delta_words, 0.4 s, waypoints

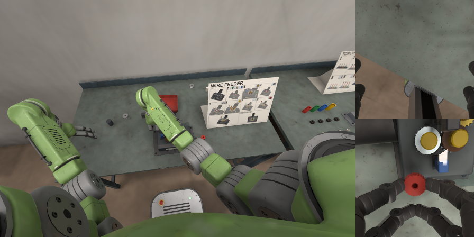R -126 700 382, 0 100 0, 7 0 -100, 19, tips 19 -17 146, 18 18 146, -18 5 145, -18 -4 145. L -472 625 253, 0 100 0, 80 0 61, 126, tips 18 74 147, 18 -74 147, -18 -74 147, -18 74 147. Base. Head -8 58. Camera 830, 0 85 53, 100 0 0

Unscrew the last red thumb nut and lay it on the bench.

R right 3 up 2 near 11 ccw 35 close 15t500534479i500453468m500458463r500543463 L right 0 E499499
